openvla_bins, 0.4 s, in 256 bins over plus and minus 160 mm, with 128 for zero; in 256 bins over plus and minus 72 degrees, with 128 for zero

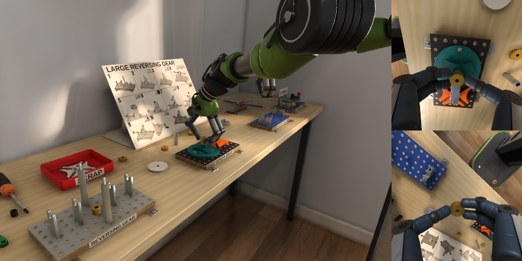R 255 -127 999, -2 94 35, 12 35 -93, 16, tips 0 -18 129, 12 15 130, -12 16 131. L 25 34 829, -2 94 33, -79 -22 58, 20, tips 0 20 129, 12 -17 130, -12 -16 130. Base. Camera 1177, 2 -94 -35

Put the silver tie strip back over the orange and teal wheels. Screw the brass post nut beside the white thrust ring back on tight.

128 128 128 128 128 128 3 128 128 128 128 128 128 128 128 128 128 128 127 130 44 96 67 128 133 128 128 124 129 128 124 129 128 128 128
